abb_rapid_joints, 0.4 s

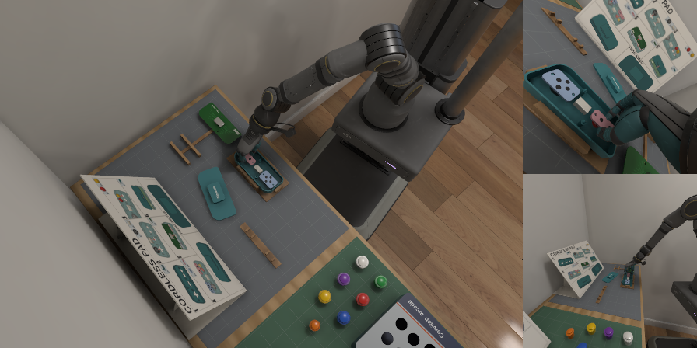R joints 14 24 -29 123 90 26 -107, 421 -231 32, 0 -1 -100, 98 -20 0, 7, tips 13 26 104, 13 54 105, 5 38 53. Torso joints 519. Base. Camera 861 117 1275, -31 -21 -93, -61 79 3
MoveAbsJ [14.0,23.7,-29.0,122.7,89.8,26.1,-107.5], vmax, fine, tool0;
g_MoveTo 6.8;
Set_thumb [12.9,26.4,104.3];
Set_index [13.2,53.8,104.9];
Set_middle [5.3,38.0,52.6];
Set_torso [518.9];
Set_base [0.0,0.0,0.0];

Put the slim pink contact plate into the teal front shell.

MoveAbsJ [14.3,24.4,-28.6,122.8,91.5,26.2,-109.1], vmax, fine, tool0;
g_MoveTo 0.0;
Set_thumb [13.8,38.3,100.2];
Set_index [14.9,42.6,100.9];
Set_middle [5.3,38.0,52.5];
Set_base [-0.2,0.1,0.0];
